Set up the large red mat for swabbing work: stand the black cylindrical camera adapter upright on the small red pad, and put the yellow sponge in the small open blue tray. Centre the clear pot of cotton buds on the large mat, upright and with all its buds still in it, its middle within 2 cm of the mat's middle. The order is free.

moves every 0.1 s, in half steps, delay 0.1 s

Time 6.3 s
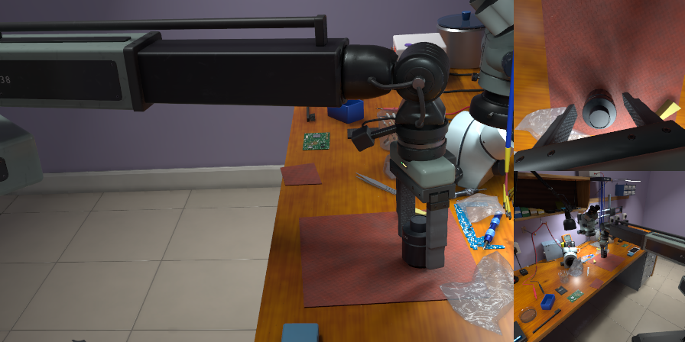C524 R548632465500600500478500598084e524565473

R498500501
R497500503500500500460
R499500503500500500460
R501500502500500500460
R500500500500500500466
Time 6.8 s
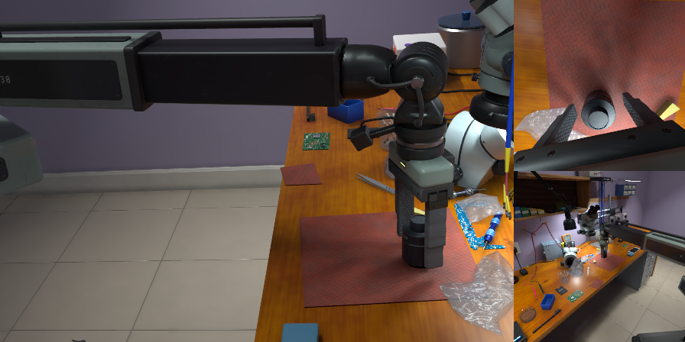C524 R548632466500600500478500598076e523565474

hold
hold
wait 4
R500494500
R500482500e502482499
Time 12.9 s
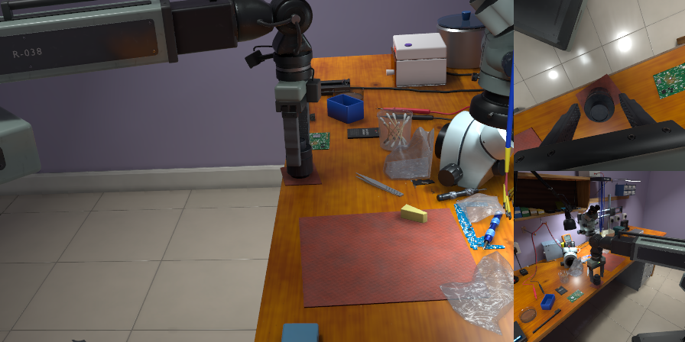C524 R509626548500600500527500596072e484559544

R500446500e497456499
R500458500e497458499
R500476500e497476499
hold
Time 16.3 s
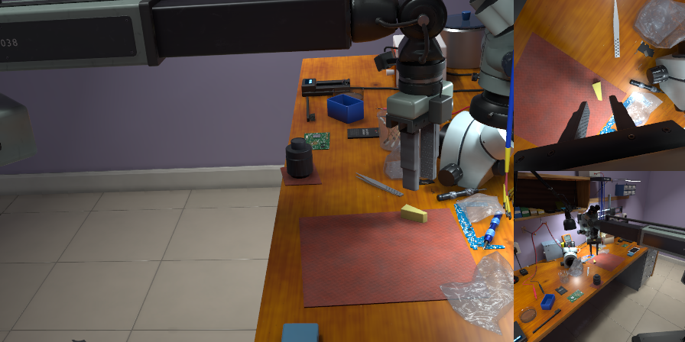C524 R554621495500600500571500571038e529553500

R500558500e502546499
R500556500e500544500
R500552500e500544500
R500542500e500542500
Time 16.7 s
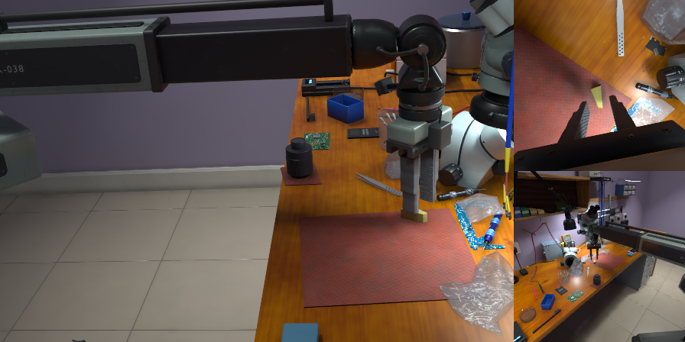C524 R554631495500600500571500571038e529563499

hold
hold
R498498501
hold
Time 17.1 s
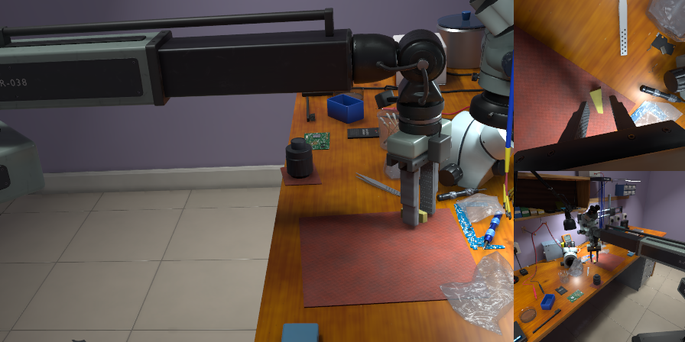C524 R554636495500600500571500571038e529569500

R500500500
R500498500500500500470
hold
R500500500
hold
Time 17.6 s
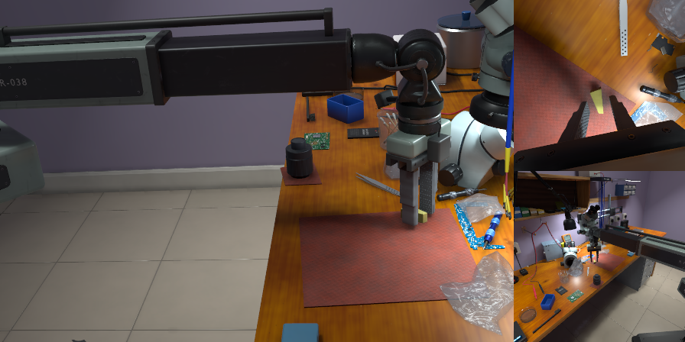C524 R554636495500600500571500571020e529568500

hold
hold
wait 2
R500496500
R500484500e501484497
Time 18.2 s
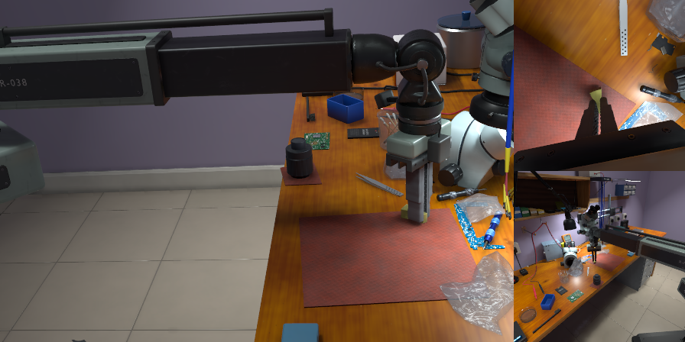C524 R554636495500600500571500571006e529569500

R500466500e501468497
R500452500e502456499
R500446500e502454499
R500450500e502454499
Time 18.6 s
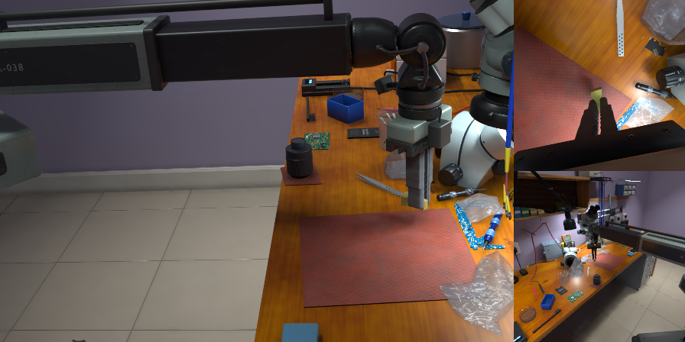C524 R554628495500600500571500571006e529563500

R500458500e502460499
R500476500e502476499
hold
hold
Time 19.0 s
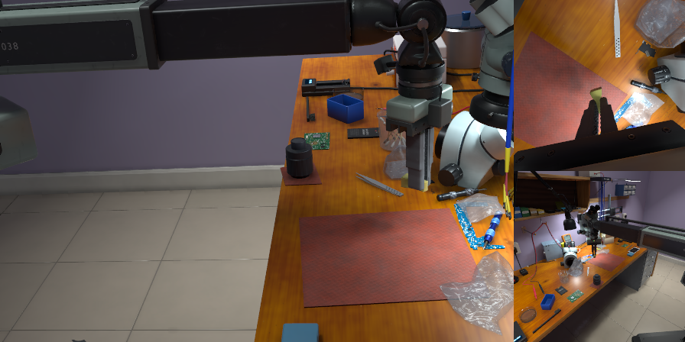C524 R554621495500600500571500571006e529554500

hold
hold
R488500519
R474500544500502500500
R459500573500504500500
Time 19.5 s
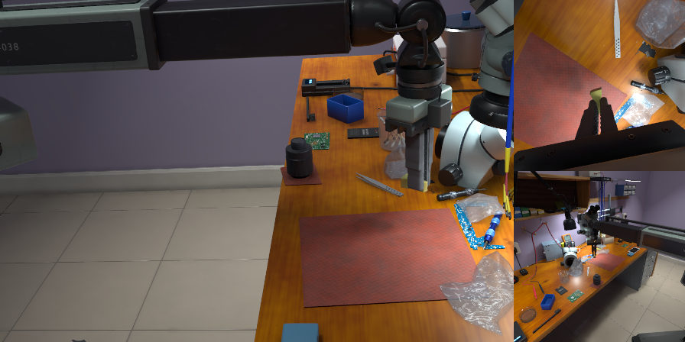C524 R553622497500600500571500571006e528555501

R450500589501506502500
R450500600501506502500
R453500603502506499500
R458500605502506499500
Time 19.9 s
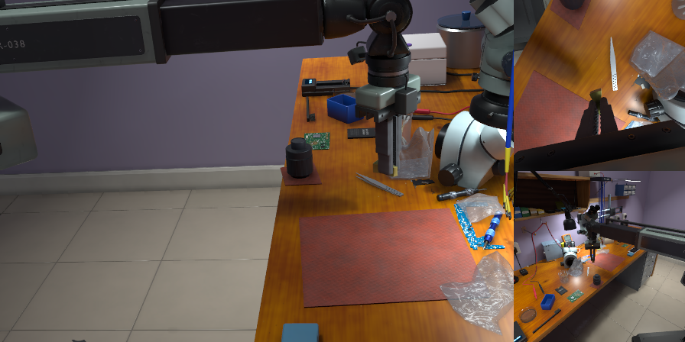C524 R542622517500600499574500567006e515555521

R463500606
R469500610501504502500
R473500610501506502500
R478500611500506500500
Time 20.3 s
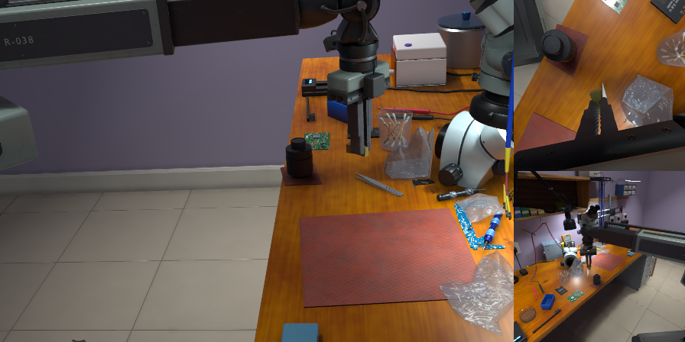C524 R535622537500600500576500565006e510555536

R482500611502506499500
R488500611502506499500
R493500614503504501500
R501500615503504501500
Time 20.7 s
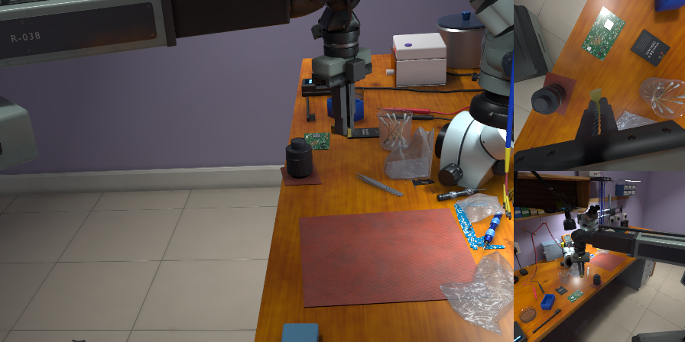C524 R531622561500600499579500562006e506555557

R505500611500506500500
R510500612500506500500
R514500612502506499500
R521500612
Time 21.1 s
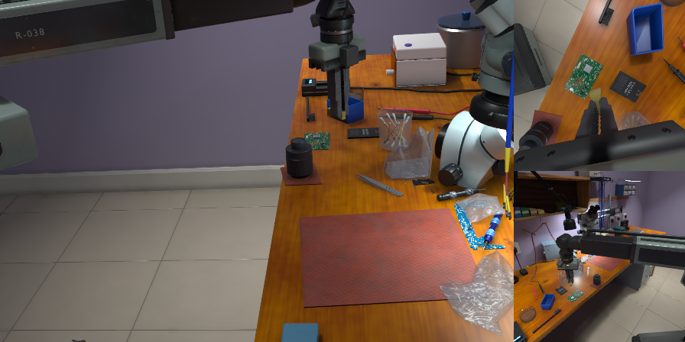C524 R532622586500600499581501558006e508555578

R522500609502504499500
R523500596502506499500
R522500581
R519500561503502501500
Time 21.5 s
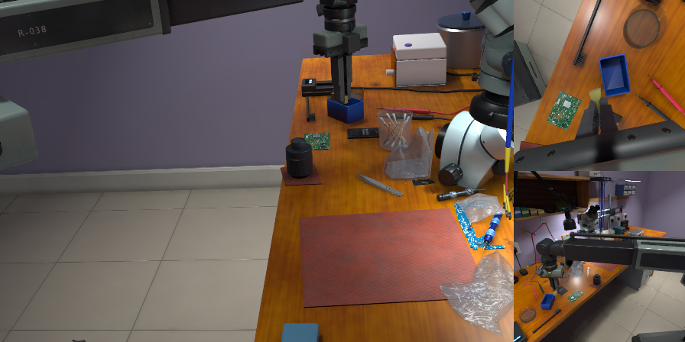C524 R536622608500600499583500555006e513555598

R514500542501502502500
R508500521500502500500
hold
hold
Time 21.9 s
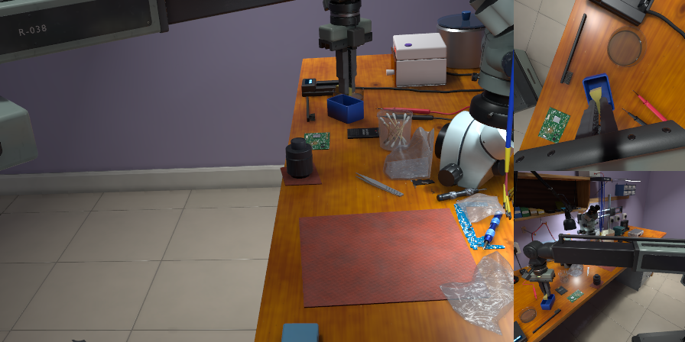C524 R540622618500600499584501554006e517555607

R499500498502500499500
hold
hold
R500510500e501510502
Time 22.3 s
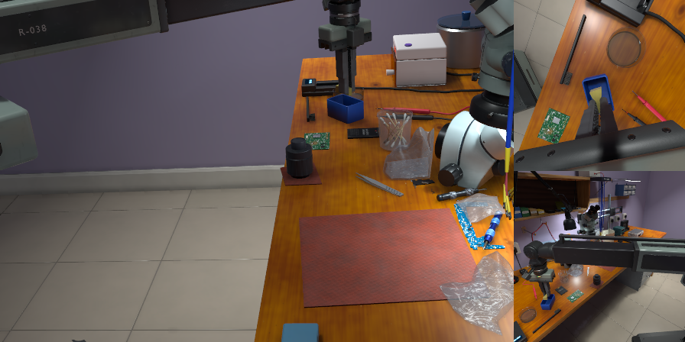C524 R540622618500600500584500554006e517555607

R500526500e501528502
R500544500e501540502
R500550500e501546502
R500550500e501546502
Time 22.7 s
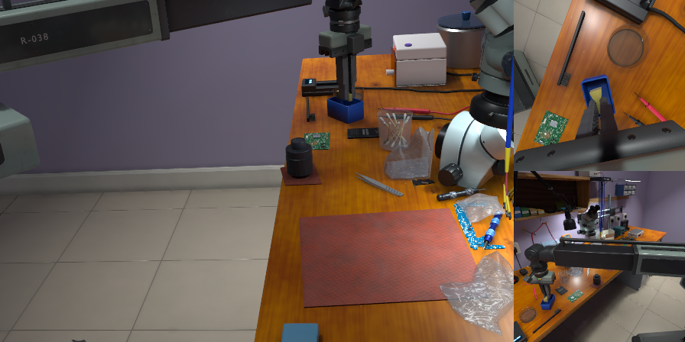C524 R540628618500600500584500554006e517562607

R500544500e501544502
R500528500e501528502
R500508500
hold
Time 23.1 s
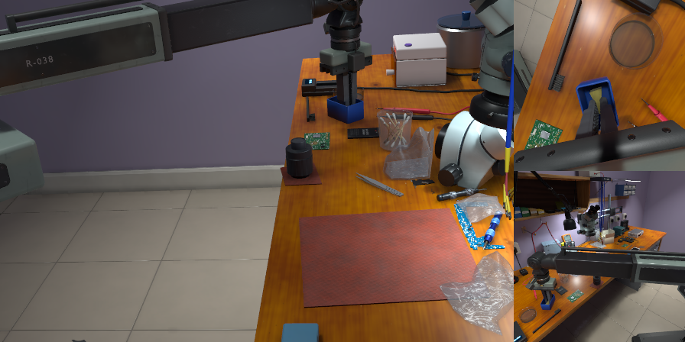C524 R540635618500600500584500554006e517568607

hold
hold
R500500500500500500512
hold
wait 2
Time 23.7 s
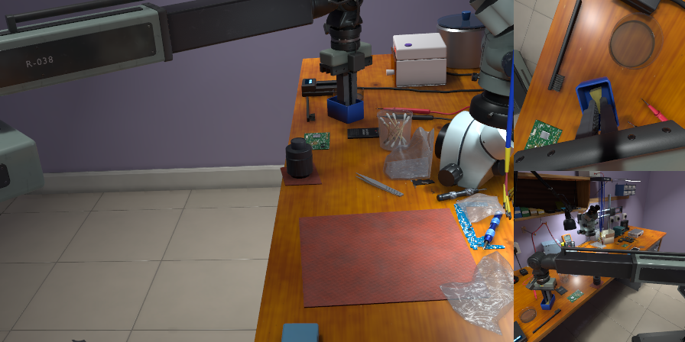C524 R540635618500600500584500554006e517568607

hold
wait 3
R500496500
R500484500e501484502
R500466500e501468502
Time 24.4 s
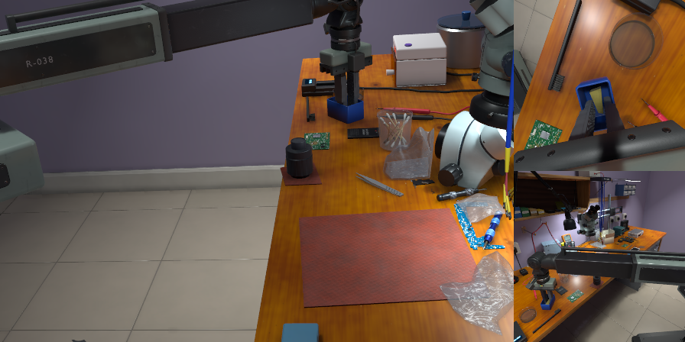C524 R540634618500600500584500554018e517567607

R500450500e501456502
R500442500e500454500
R500440500e500454500
R500442500e500456500
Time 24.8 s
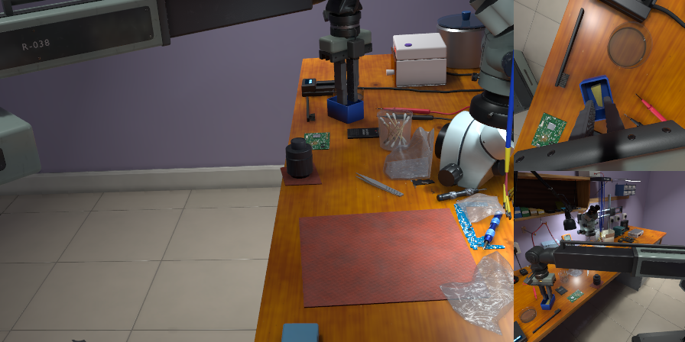C524 R540626618500600500584500554018e517559607

R500444500e500456500
R500454500e500456500
R500472500e500472500
hold
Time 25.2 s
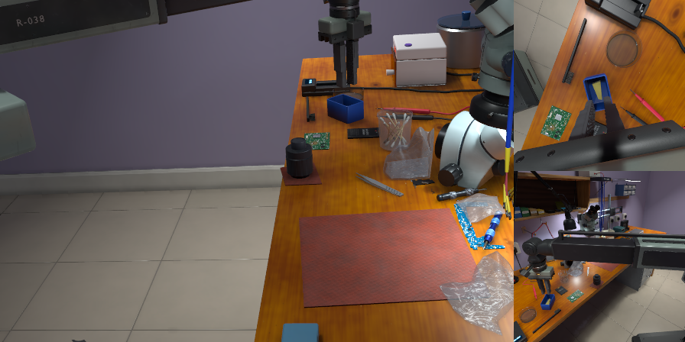C524 R540616618500600500584500554018e517549607

hold
hold
hold
R507500480500498500540
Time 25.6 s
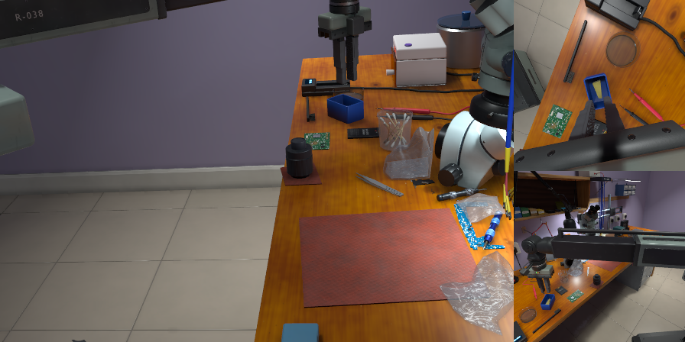C524 R540615618500600500584500554018e517548607

R516500458500494500540
R527500434500492500540
R533500417500490500540
R536500409500488500540
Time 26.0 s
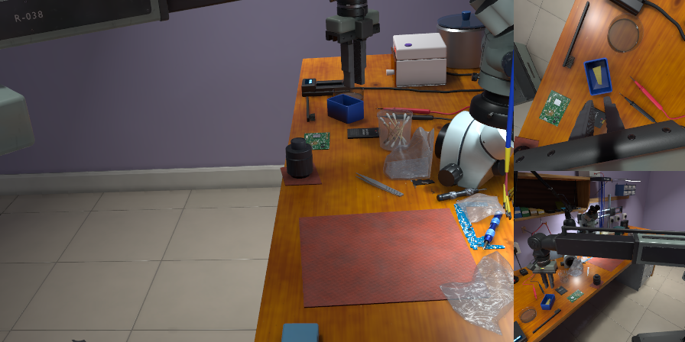C524 R544616608500600500582500558027e520548600

R538500407500488500540
R536500409498488501539
R536500409497488499500
R532500420499490498500
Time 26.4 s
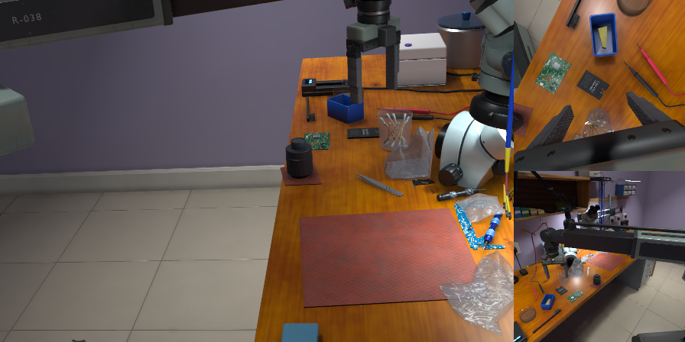C524 R552615588499600500576500565097e527548583

R526500433500492500500
R520500450500492500500
R516500464
R508500482
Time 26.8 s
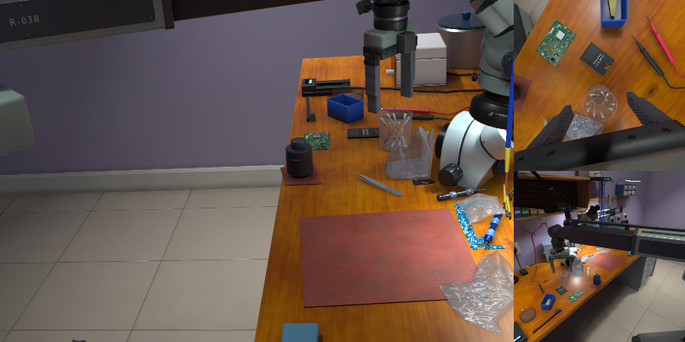C524 R557616575500600501572500570097e532548569

hold
hold
hold
R500504500
R500516500e501518502
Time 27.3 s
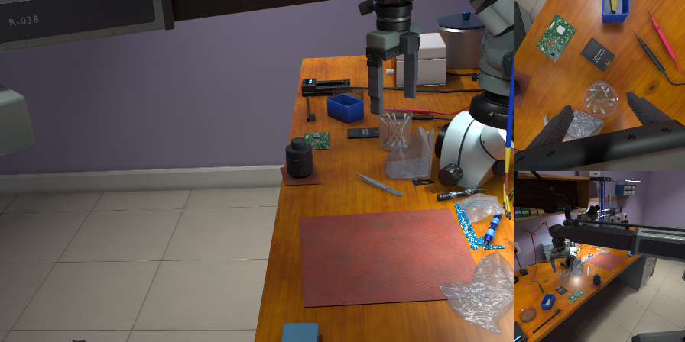C524 R558616574500600500572500570097e533549568

R500534500e501532502
R500548500e501544502
R500556500e501546502
R500556500e501546502
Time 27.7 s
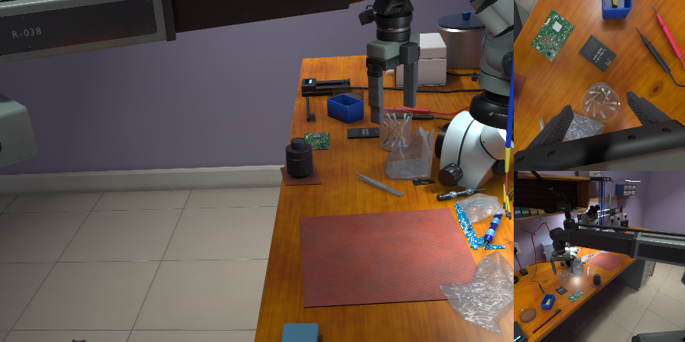C524 R558622574500600500572500570097e533555568

R500552500e501544502
R500540500e500542500
R500522500e500522500
hold
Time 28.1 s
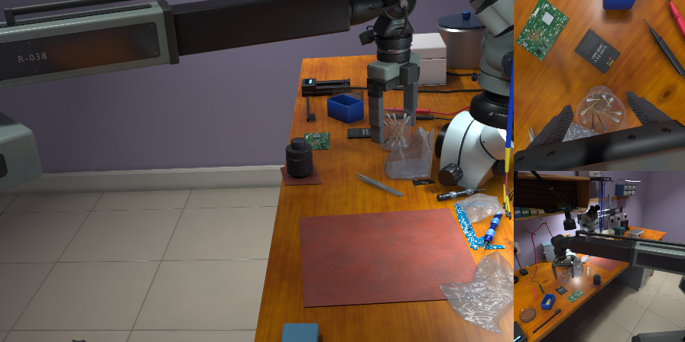C524 R558631574500600500572500570097e533564568

hold
R499498498500500500466
hold
hold
